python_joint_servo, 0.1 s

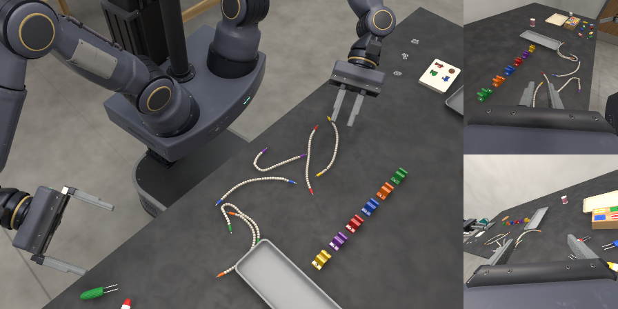R joints 100 14 14 99 62 91 66, 270 -537 131, 89 37 -27, 27 -90 -35, 110. L joints -9 26 1 104 53 42 76, 489 -5 120, 21 -81 -54, -96 -27 4, 26. Torso joints 373. Camera 640 -595 793, -35 44 -82, 79 61 -1
right.servo_j([1.742, 0.247, 0.240, 1.728, 1.073, 1.585, 1.149])
right.gripper.move(0.110)
left.servo_j([-0.152, 0.455, 0.016, 1.821, 0.917, 0.730, 1.322])
left.gripper.move(0.026)
torso.move(0.373)

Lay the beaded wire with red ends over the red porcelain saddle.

left.servo_j([-0.329, 0.470, -0.040, 1.872, 0.836, 0.525, 1.521])
